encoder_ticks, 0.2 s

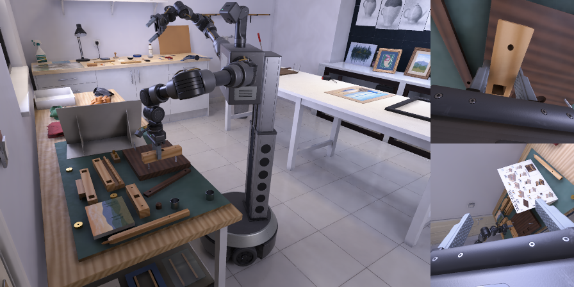R joints 148 61 -114 108 -44 24 -1, 550 -282 592, 60 62 -50, -1 -63 -78, 110. L joints 96 48 -115 102 -69 -1 -13, 497 367 106, 0 0 -100, 41 -91 1, 40. Torso joints 796. Base. Camera 372 1572 736, -11 -89 -43, -99 12 1
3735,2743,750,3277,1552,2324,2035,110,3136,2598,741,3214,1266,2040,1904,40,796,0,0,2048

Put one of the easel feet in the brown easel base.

3736,2744,750,3278,1552,2324,2035,110,3134,2597,741,3212,1267,2040,1903,0,796,0,0,2048
